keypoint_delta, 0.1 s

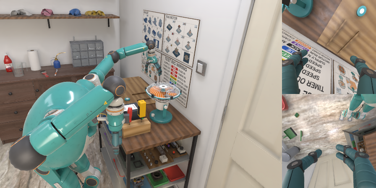R -73 490 559, 1 100 0, -8 0 100, 36, tips 0 -27 145, 12 26 147, -12 26 146. L 120 559 1538, 15 98 12, -82 6 57, 111, tips 0 65 146, 12 -63 147, -12 -63 147. Base. Camera 821, 1 44 90, 100 -3 0

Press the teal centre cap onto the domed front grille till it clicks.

R500500500t500500500i500500499m500500500 L461527500516499493474505487t500493500i500511500m500510500 B500500500
